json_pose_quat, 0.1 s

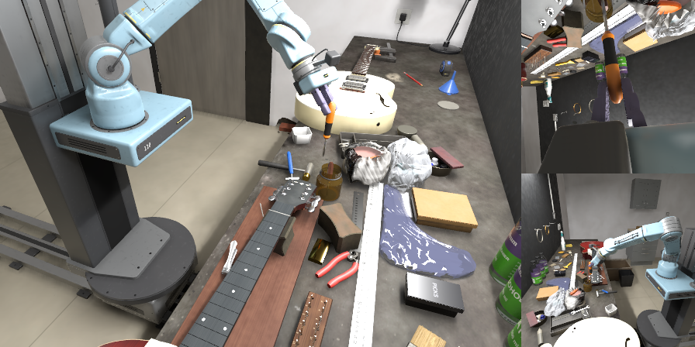R 667 26 1011, 63 -29 -72, 39 92 -3, 17. Base. Camera 781 -721 1358, -28 76 -59, 93 36 2
{"arm": {"position": [0.667, 0.026, 1.011], "rotation": [0.363, 0.178, 0.910, -0.088], "gripper": 0.017}, "base": [0.000, 0.000, 0.000]}

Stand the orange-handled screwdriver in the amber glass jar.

{"arm": {"position": [0.671, 0.021, 1.011], "rotation": [0.360, 0.148, 0.915, -0.105], "gripper": 0.000}}
